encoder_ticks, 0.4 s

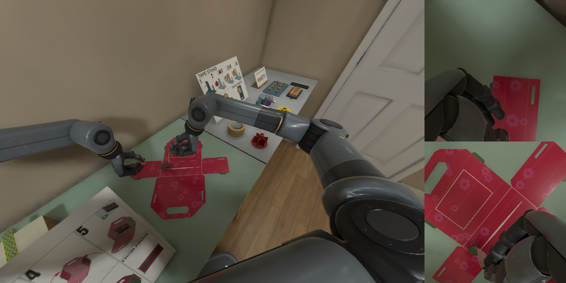R joints 58 51 -54 98 -94 72 -25, 528 19 140, 19 86 -47, -9 -46 -88, 0, tips 16 40 123, 24 52 124, 6 54 125, -14 43 56. L joints 91 74 -106 100 -75 57 -23, 541 170 81, 35 -61 -71, 36 -61 70, 12, tips 17 -32 123, 25 -61 124, 6 -61 124, -13 -40 67. Torso joints 628. Base. Head -16 46. Camera 127 -23 564, 67 -19 -72, -28 -96 0
2710,2626,1438,3168,974,2872,1769,0,16,40,123,24,52,124,6,54,125,-14,43,56,3083,2891,846,3188,1196,2695,1788,12,17,-32,123,25,-61,124,6,-61,124,-13,-40,67,628,0,0,2048,1864,2572

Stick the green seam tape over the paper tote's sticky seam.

2707,2627,1440,3163,985,2877,1763,0,17,47,121,24,48,123,6,52,124,-14,43,56,3083,2890,846,3187,1196,2695,1789,12,17,-32,123,25,-62,125,6,-61,124,-13,-40,67,628,0,0,2048,1864,2572
